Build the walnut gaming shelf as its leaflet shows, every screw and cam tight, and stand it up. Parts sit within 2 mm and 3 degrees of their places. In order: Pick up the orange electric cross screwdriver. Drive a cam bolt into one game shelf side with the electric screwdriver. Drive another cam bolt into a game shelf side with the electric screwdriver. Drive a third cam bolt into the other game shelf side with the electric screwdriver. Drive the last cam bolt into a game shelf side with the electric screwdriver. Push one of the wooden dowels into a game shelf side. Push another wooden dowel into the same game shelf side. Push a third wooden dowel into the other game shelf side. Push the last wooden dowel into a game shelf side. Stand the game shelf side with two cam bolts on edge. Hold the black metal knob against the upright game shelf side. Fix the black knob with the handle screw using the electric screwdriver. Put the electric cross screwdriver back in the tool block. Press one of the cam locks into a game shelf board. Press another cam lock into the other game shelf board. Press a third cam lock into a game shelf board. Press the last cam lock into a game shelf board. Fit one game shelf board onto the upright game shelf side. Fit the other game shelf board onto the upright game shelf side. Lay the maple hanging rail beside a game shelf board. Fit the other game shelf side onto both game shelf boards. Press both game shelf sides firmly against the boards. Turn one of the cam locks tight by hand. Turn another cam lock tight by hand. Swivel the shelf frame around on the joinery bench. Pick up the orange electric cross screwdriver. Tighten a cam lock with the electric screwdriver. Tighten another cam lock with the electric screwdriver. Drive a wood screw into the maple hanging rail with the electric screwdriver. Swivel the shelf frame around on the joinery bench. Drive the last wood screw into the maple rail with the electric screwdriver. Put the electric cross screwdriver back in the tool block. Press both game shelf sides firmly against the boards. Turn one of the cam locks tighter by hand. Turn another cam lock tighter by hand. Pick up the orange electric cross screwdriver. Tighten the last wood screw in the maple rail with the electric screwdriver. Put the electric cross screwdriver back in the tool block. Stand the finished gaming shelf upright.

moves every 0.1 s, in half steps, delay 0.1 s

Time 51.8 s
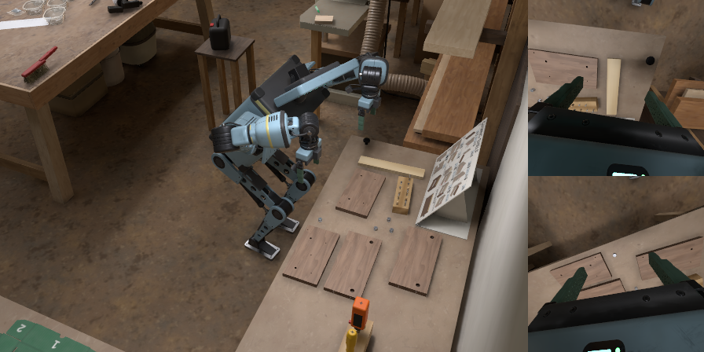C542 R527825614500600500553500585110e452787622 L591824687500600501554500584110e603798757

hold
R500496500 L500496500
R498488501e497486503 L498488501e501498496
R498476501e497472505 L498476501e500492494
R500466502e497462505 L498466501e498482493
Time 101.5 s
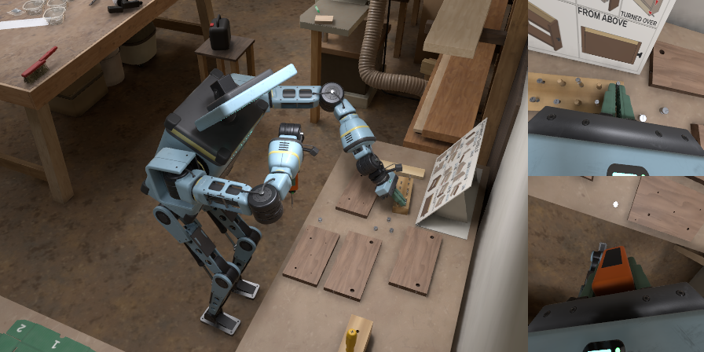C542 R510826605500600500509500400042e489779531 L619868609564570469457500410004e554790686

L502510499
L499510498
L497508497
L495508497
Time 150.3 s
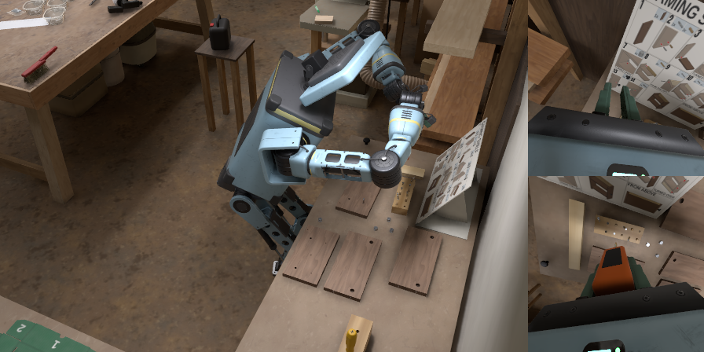C542 R615818634501600500509500400042e584777563 L654827682570571488483500402017e599764761

R423522578e518506546
R431518571e516502545
R450512551
R469508532
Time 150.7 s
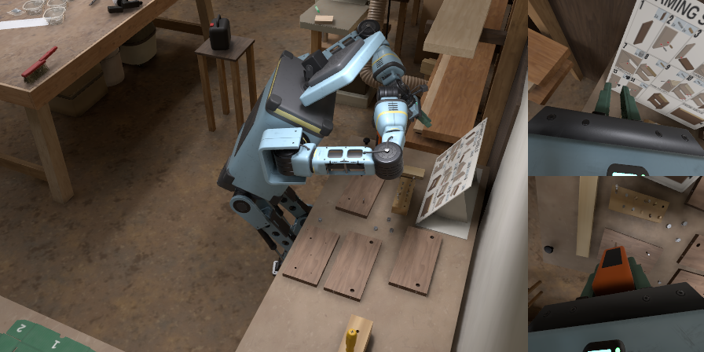C542 R598823651500600500509500400042e589778575 L654828682570571488483500402017e599764761

R486502515
hold
hold
hold
hold
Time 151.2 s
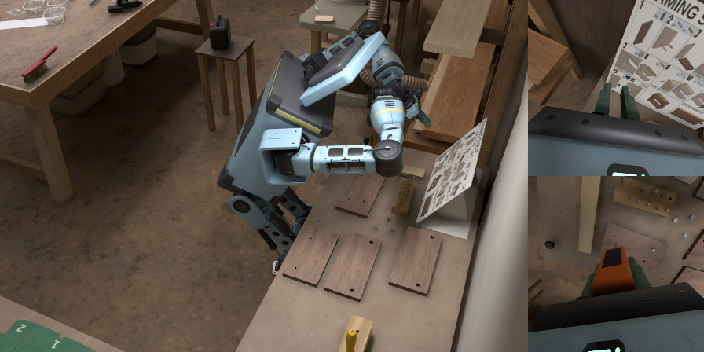C542 R596823653500600500509500400042e589778577 L654827682570571488483500402017e599764761

hold
R500498498
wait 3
R514496487
R531494468
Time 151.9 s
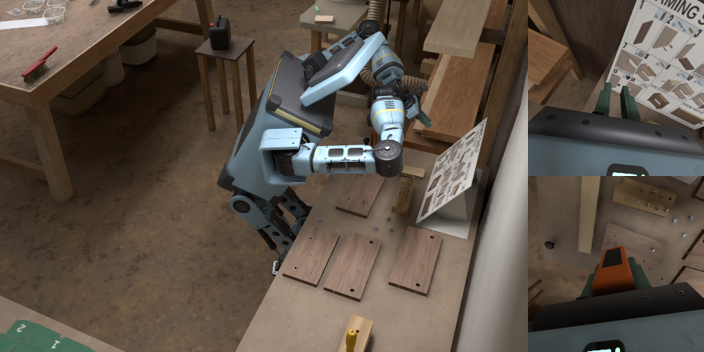C542 R596823653500600500509500400042e589778577 L654827682570571488483500402017e599764761

R548492446
R565492430
R571490423e481502446
R571490423e482498456
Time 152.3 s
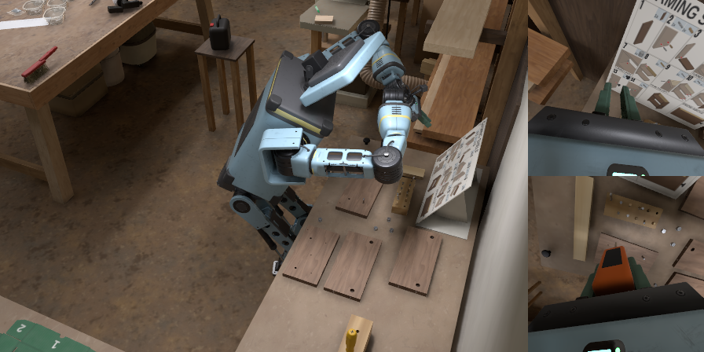C542 R606822642500600500509500400042e587779568 L654827682570571488483500402017e599764761

R567490428e484500463
R559494436500500500500e487502470
R542494455e490498481
R526492471
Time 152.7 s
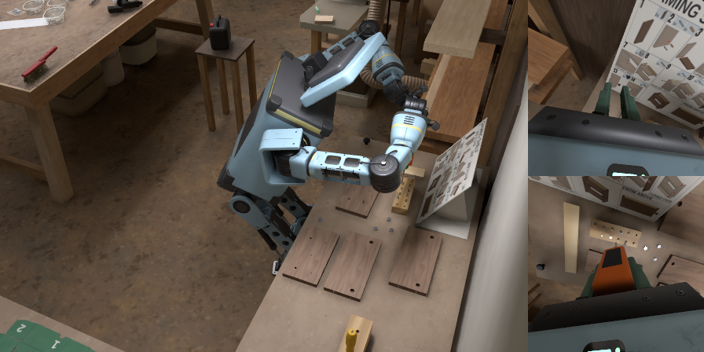C542 R622821624500600500509500400042e583779559 L654828682570571488483500402017e599764761

R511496488
hold
hold
hold
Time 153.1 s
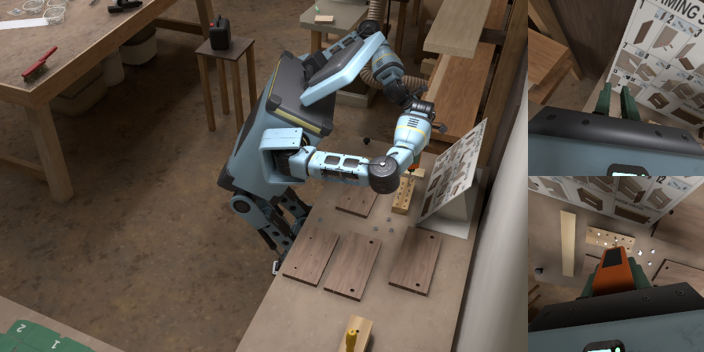C542 R625820622500600500509500400042e582779559 L654828682570571488483500402017e599764761

R500498500
hold
R497502497502500499500
R494504492505500495500
R488510483509500490500
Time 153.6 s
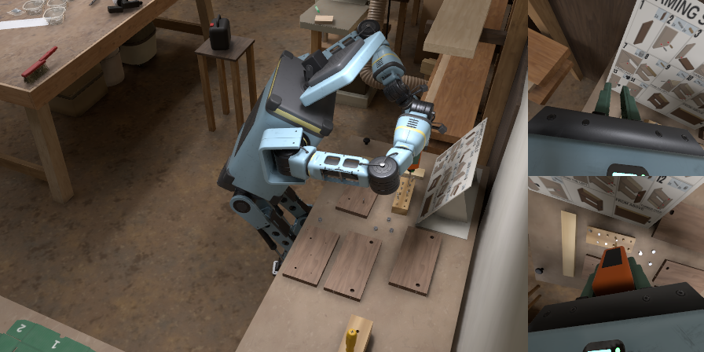C542 R624821621501600501509501400042e582779558 L654827682570571488483500402017e599764761

R483514477514500485500
R484516480514500487500
R492514490
R499510498
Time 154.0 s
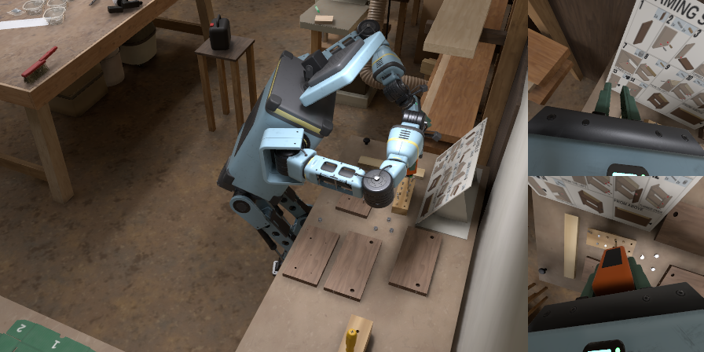C542 R621824617510599510509509401042e577784548 L654827682570571488483500402017e599764761

R500504500500500500500
R500500500
R500500500
R500504500
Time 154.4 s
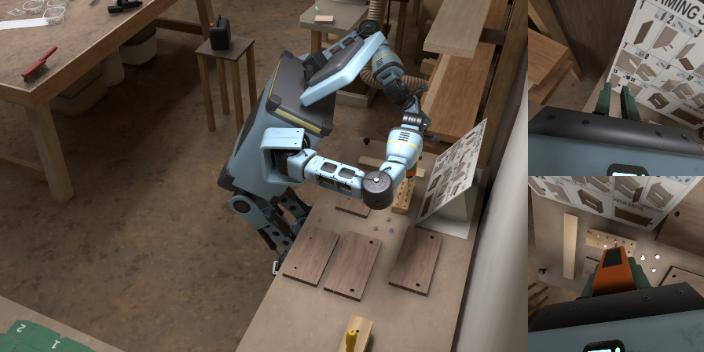C542 R621825617510599510509509401042e576785547 L654827682570571488483500402017e599764761

R501508502
R501508502
R500506500
hold
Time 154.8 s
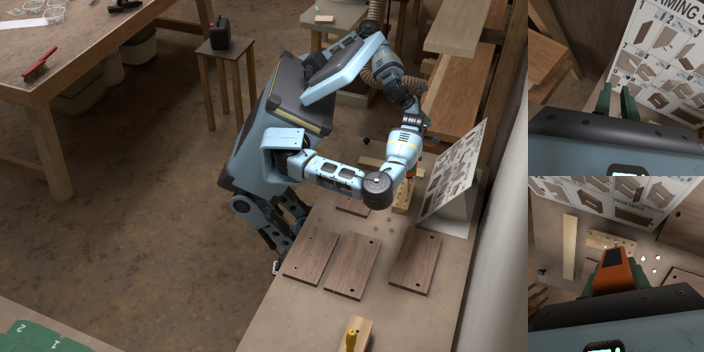C542 R621827618511599510509509401042e576785547 L654827682570571488483500402017e599764761

R500504500
hold
hold
hold
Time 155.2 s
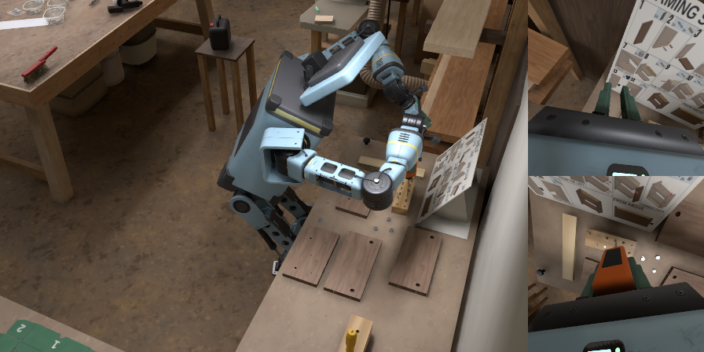C542 R621827617510599510509509401042e576786547 L654827682570571488483500402017e599764761

hold
hold
hold
hold
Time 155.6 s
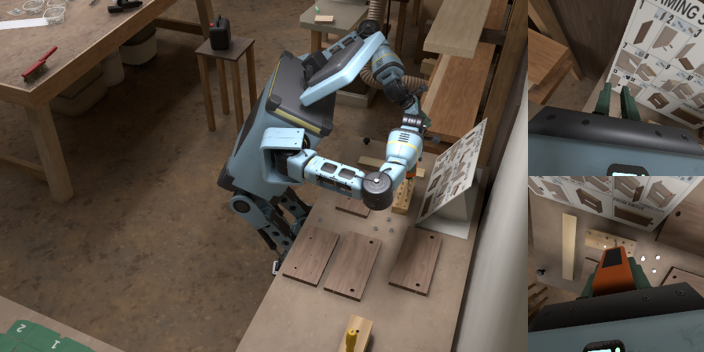C542 R621827617510599510509509401042e576786547 L654827682570571488483500402017e599764761

R502504500
hold
hold
hold
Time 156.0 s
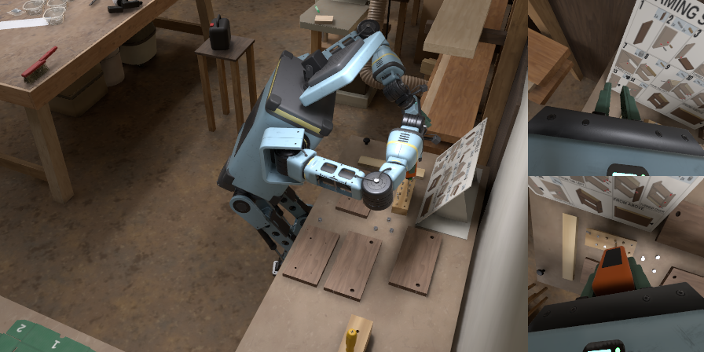C542 R621827617510599510510509401042e576786547 L654827682570571488483500402017e599764761

hold
hold
R501502502
R503502505500500502500
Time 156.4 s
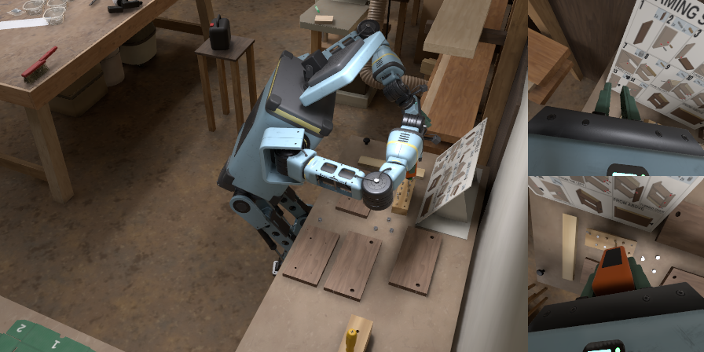C542 R621827617510599510509509401042e576786547 L654827682570571488483500402017e599764761

R505502505497500503500
R506502508497500503500
R506502508497500503500
R507502506497500503500
